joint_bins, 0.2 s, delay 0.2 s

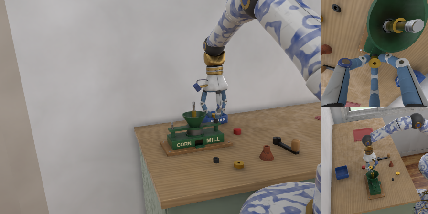R joints -6 42 -9 72 6 66 3, 623 6 112, 0 0 -100, 99 -11 0, 23, tips 0 -20 146, 17 9 146, -17 10 146. Torso joints 578. Base. Camera -213 364 369, 96 -17 -23, -19 -98 -8

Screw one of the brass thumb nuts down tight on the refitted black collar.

119 131 112 126 140 130 199 15 128 128 128 128 128 128 128 128 128 128 128 128 128
